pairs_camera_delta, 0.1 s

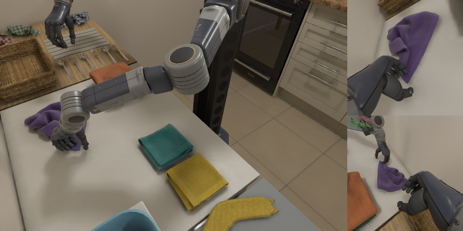R -411 -283 876, 9 81 57, -34 57 -75, 31, tips 15 24 124, 21 70 125, 4 70 125, -12 70 121, -28 72 109. L -323 99 767, 12 74 67, 90 21 -39, 40, tips 15 -19 124, 21 -74 125, 5 -75 125, -13 -74 122, -27 -77 109. Base. Camera 1415, 0 -70 -71

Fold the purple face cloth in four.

R: position x=+0 y=+0 z=+0 thumb thumb_x=+0 thumb_y=+0 thumb_z=+0 index index_x=+0 index_y=+1 index_z=+0 middle middle_x=+0 middle_y=+0 middle_z=+0 ring ring_x=+0 ring_y=+0 ring_z=+1 little little_x=+0 little_y=+0 little_z=+0 | L: position x=+17 y=+17 z=-13 rotation rx=+0.1 ry=-0.3 rz=-1.1 grip=+1 thumb thumb_x=+0 thumb_y=+0 thumb_z=+0 index index_x=+0 index_y=+0 index_z=+0 middle middle_x=-1 middle_y=+0 middle_z=+1 ring ring_x=+0 ring_y=+0 ring_z=+0 little little_x=+0 little_y=+0 little_z=+0 | base forward=+0 left=+0 turn_left=+0.0
